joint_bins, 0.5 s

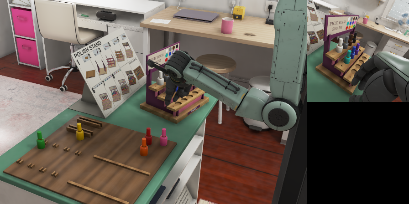R joints 32 -11 120 -40 -92 89, 326 -311 149, 22 -19 -96, -55 -84 4, 22, tips 19 36 149, 31 77 150, 8 77 150, -13 48 80. Torso joints 706. Base. Camera 480 900 803, -6 -87 -48, -100 6 2

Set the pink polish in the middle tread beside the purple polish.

65 128 112 118 87 211 49 128 128 128 128 128 128 128 128 128 128 128 128 128 128 128 128
